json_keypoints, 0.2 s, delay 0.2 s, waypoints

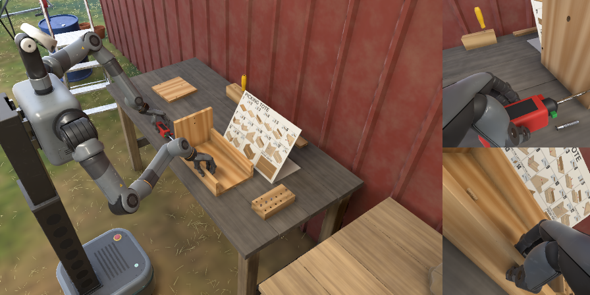R 541 -278 856, -2 -26 -97, 100 -4 0, 11, tips 16 32 123, 25 60 125, 6 60 124, -14 60 121. L 562 146 851, -6 -45 -89, -100 5 4, 35, tips 18 -22 123, 26 -73 125, 6 -73 126, -15 -72 121. Base. Camera -129 -1271 2048, 46 60 -66, 78 -62 -1
{"right": {"points": [543.0, -246.4, 971.5, 525.6, -277.0, 855.8, 556.6, -278.3, 855.6], "thumb": [16.4, 32.3, 123.2], "index": [24.6, 59.7, 124.7], "middle": [5.6, 59.9, 124.3], "ring": [-13.7, 59.7, 121.1]}, "left": {"points": [569.6, 199.6, 957.7, 535.2, 147.6, 851.6, 589.8, 144.7, 849.5], "thumb": [18.0, -21.7, 123.0], "index": [25.9, -73.3, 125.1], "middle": [5.6, -72.6, 126.0], "ring": [-14.9, -72.5, 121.1]}, "base": [0.0, 0.0, 0.000]}

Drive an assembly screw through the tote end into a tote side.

{"right": {"points": [543.5, -242.8, 971.9, 531.6, -273.0, 855.9, 552.1, -273.9, 855.9], "thumb": [26.6, 80.4, 93.7], "index": [21.7, 28.1, 107.6], "middle": [5.6, 42.4, 115.3], "ring": [-13.7, 52.8, 119.0]}, "left": {"points": [568.1, 196.4, 959.5, 543.8, 144.5, 852.1, 584.2, 142.0, 851.9], "thumb": [22.8, -71.6, 99.0], "index": [22.8, -39.5, 111.4], "middle": [5.6, -51.5, 117.9], "ring": [-16.9, -66.7, 119.4]}}
